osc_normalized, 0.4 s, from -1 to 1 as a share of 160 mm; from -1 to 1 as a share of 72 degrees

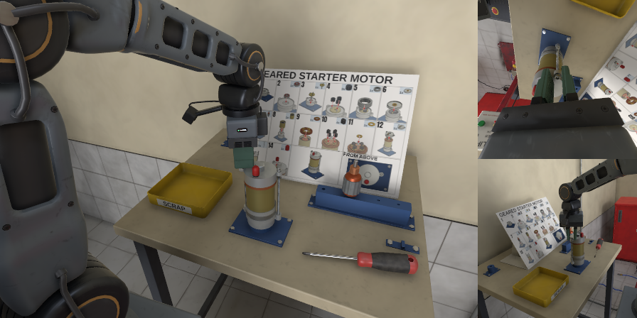R 411 -111 169, 0 0 -100, 94 35 0, 17. Base. Camera -63 -289 471, 80 32 -51, 34 -94 -6

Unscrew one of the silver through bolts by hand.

[0.001, 0.000, -0.001, 0.000, 0.001, -0.714, 0.63, 0.000, 0.000, 0.000]
